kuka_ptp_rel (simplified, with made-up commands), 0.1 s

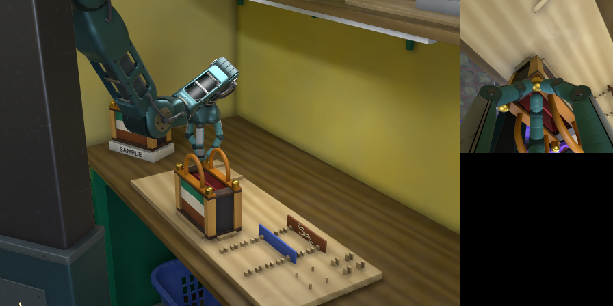R joints 15 22 83 41 -101 100, 506 -42 177, 0 -1 -100, -27 -96 0, 13, tips 0 -15 153, 13 8 153, -13 7 153. Torso joints 823. Base. Camera -843 -684 813, 85 36 -39, 38 -92 -1

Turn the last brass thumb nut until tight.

PTP_REL {A1 0.24, A2 -1.82, A3 2.37, A4 -0.20, A5 4.35, A6 5.93}
GRIP(12.8)
